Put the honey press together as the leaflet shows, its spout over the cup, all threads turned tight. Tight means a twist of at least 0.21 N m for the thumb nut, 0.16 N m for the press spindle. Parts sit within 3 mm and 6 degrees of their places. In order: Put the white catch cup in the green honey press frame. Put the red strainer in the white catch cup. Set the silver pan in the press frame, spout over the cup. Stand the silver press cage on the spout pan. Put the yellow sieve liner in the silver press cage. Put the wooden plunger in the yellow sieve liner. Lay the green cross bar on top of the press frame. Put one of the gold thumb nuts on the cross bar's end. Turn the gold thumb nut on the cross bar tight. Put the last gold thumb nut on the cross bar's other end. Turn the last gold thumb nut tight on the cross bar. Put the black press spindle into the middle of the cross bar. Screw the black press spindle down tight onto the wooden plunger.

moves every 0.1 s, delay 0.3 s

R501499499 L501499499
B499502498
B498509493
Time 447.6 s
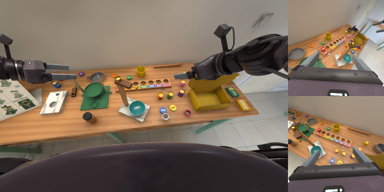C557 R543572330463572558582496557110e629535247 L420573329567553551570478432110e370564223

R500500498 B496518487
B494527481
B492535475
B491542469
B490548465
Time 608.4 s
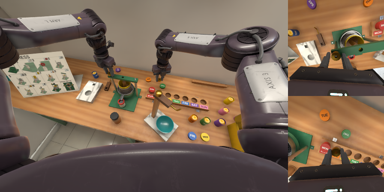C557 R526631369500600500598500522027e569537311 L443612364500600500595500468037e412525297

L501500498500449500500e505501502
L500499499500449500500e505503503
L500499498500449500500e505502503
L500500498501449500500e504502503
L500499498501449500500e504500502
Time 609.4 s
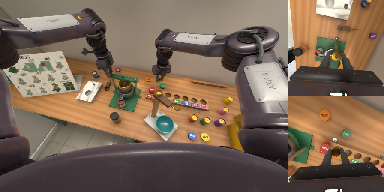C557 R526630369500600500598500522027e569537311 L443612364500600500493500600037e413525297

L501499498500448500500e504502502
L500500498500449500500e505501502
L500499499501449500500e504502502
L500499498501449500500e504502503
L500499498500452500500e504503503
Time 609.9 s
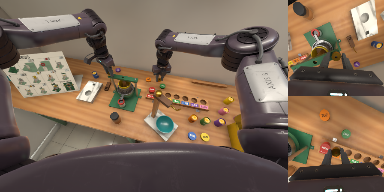C557 R526631369500600500598500522027e569538311 L443612364500600500413500549037e413525298

L500499498500470500500
hold
hold
L501499498500500500463
hold
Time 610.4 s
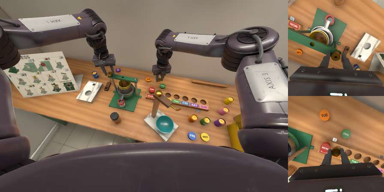C557 R526631369500600500598500522027e569538311 L443612364499600500401499486037e413525298

hold
hold
hold
hold
L500499499500504500500
L500499499500522500500
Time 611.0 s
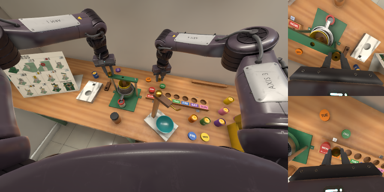C557 R526631369500600500598500522027e569538311 L443612364499600500401499486027e413525298

L500499499500541500500e508494501
L500500499500550500500
L500500499500552500500e510490500
L501500499500552500500
L501500498500551500500e507497502
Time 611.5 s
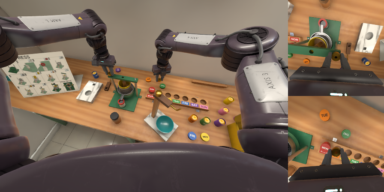C557 R526631369500600500598500522027e569538311 L443612364500600500407500537027e414523297

L501500498500552500500e503504503
L501500498500552500500
L501500498500552500500e504503503
L501500498500552501500e504505504
L501500497500551500500e504504504
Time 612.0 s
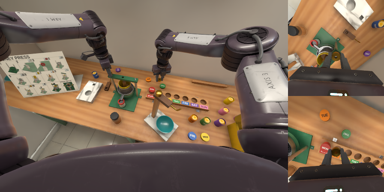C557 R526631369500600500598500522027e569537311 L443612364500600500481500598027e415519296

L501500497500551500500e504503503
L501500497500552500500e504504504
L501500497499552500500
L501500496500552501500e505503504
L501500496500552501500e503506504
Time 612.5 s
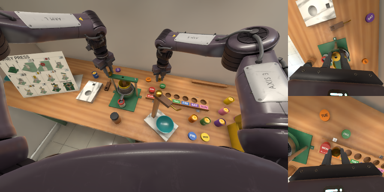C557 R526631368500600500598500522027e569537311 L443612365500600501571500570027e415520296

L501500496499552500500e505504504
L500500496499551500500e505504504
L500500496499551501500e505505504
L500500496499552501500e506503504
L500500496499552501500e505503503
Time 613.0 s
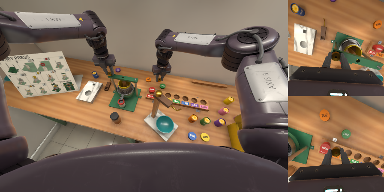C557 R526631368500600500598500522027e569537311 L443612365500600501598500479027e415520296

L499500496499551501500e505503503
L499500497499551501500e505503503
L499500497500551501500e505504504
L499500497500551501500
L499500497500552501500
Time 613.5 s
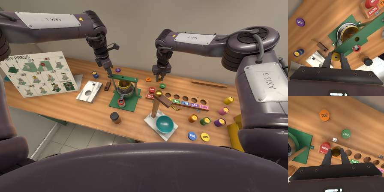C557 R526631368500600500598500522027e569537311 L443612364500600501536500407027e415520296

L499500497500552501500
L499500498500548501500
L499500498500530501500
hold
hold
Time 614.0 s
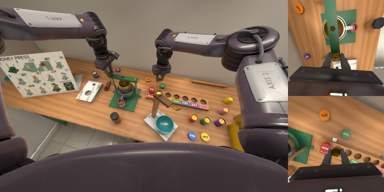C557 R526630369500600500598500522027e569537311 L443612364500600500444501417027e417516296

hold
L499500498500500500510
hold
hold
hold
hold
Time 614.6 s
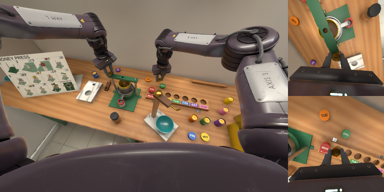C557 R526631369500600500598500522027e569537311 L443612364500600501436500423028e418515295

hold
L501499499500488500500
L501499499500467500500
L500499498500454500500
L499499498500450500500
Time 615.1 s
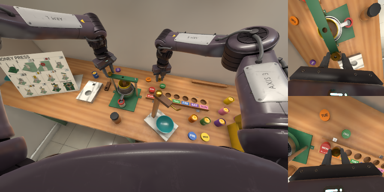C557 R526630369500600500598500522027e569537311 L443612364500600500442500419037e418516296

L499499498500449500500
L501499498500449500500
L501499499500448500500
L500500499501448500500
L500500498501449500500e501506503
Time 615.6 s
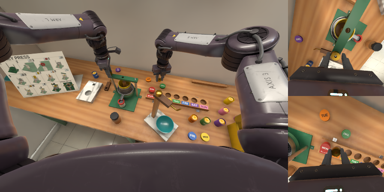C557 R526630369500600500598500522027e569537311 L443612364500600500531500405037e414522297

L500499498500449500500
L501499498500449500500e506503504
L501500498500449500500
L501498499501449500500e505500502
L500499498500449500500
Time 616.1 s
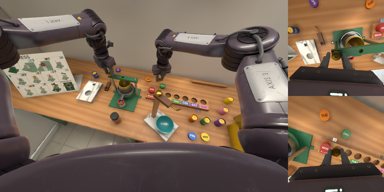C557 R526631369500600500598500522027e569537311 L443612364500600500596500474037e413525298

L500499498500449500500e505502503
L500500498500449500500e505500502
L501499498501449500500e504500502
L501499498500449500500e505502503
L500499498500448500500e505503503
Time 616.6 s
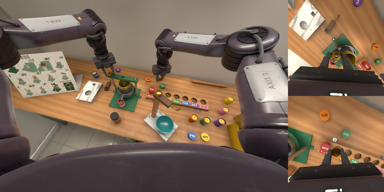C557 R526630369500600500598500522027e569537311 L443612364500600500576500565037e413525298

L500499499500448500500e505501502
L500499499500449500500
L500499498500449500500e504503503
L500500497500449500500e504501502
L500499498501449500500e505499502
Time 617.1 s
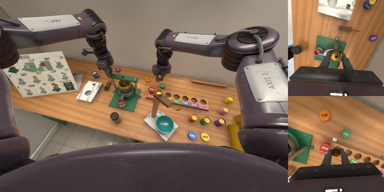C557 R526631369500600500598500522027e569537311 L443612365500600500487500599037e413525298

L501499499501449500500
L501499499500449500500e505503503
L500500498500449500500e506500503
L500499498500449500500e505500502
L500499498500460500500
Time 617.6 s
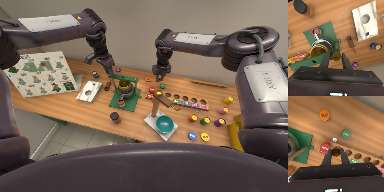C557 R526630369500600500598500522027e569537311 L443612364500600500411500545037e413525298

L500499498500481500500
hold
hold
L501499498500500500463
hold
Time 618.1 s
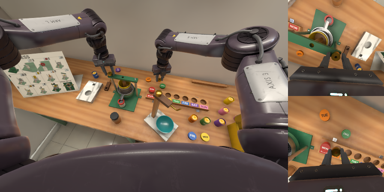C557 R526630369500600500598500522027e569537311 L443612364500600500400500491037e413526298

hold
hold
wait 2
L500500499501512500500
L500500499500533500500
L500500499500547500500e509492501
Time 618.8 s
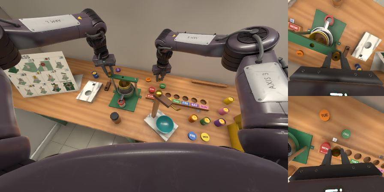C557 R526630369500600500598500522027e569537311 L443612364500600500400500491027e413526298

L500500499500550500500
L500500499500551500500
L501500498500551500500
L501500498500551500500
L501500498500552500500e504502503
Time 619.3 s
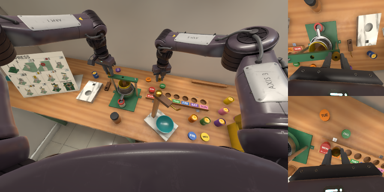C557 R526631369500600500598500522027e569538311 L443612365500600500419500558027e415521297

L501500498500552500500
L501500498500551500500e504504503
L501500497500551500500e503507504
L501500497500551500500e503505504
L501500497500551501500e505502503
